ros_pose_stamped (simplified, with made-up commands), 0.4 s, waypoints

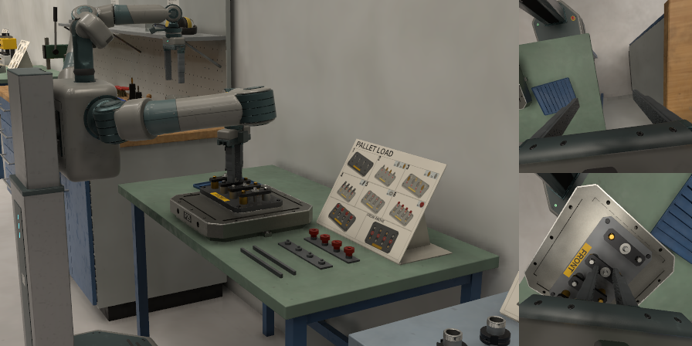R 474 -206 137, 0 0 -100, 86 51 0, 33. L 540 469 393, 0 0 -100, 0 100 0, 128. Base. Camera -513 -2217 703, 46 86 -24, 88 -47 0
right_pose: {position: {x: 0.4737, y: -0.2061, z: 0.1367}, orientation: {x: 0.497, y: 0.868, z: 0.000, w: 0.000}}
right_gripper: {position: 0.0333}
left_pose: {position: {x: 0.5403, y: 0.4686, z: 0.3935}, orientation: {x: 0.000, y: -1.000, z: 0.001, w: 0.001}}
left_gripper: {position: 0.1280}
base: {forward: 0.0000, left: 0.0000, turn_left: 0.000}

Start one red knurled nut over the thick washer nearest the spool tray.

right_pose: {position: {x: 0.4756, y: -0.2129, z: 0.1532}, orientation: {x: 0.493, y: 0.870, z: -0.001, w: 0.000}}
right_gripper: {position: 0.0332}
left_pose: {position: {x: 0.5402, y: 0.4683, z: 0.3936}, orientation: {x: 0.000, y: -1.000, z: 0.001, w: 0.001}}
